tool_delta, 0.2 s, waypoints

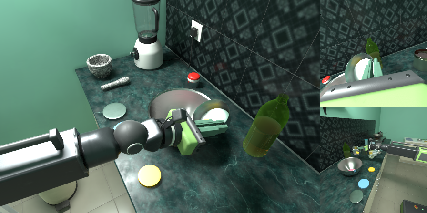R 166 417 353, 89 28 35, 35 5 -93, 6. Camera 646, 0 69 72, 100 0 0

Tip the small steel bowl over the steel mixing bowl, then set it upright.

R521432500508511491494
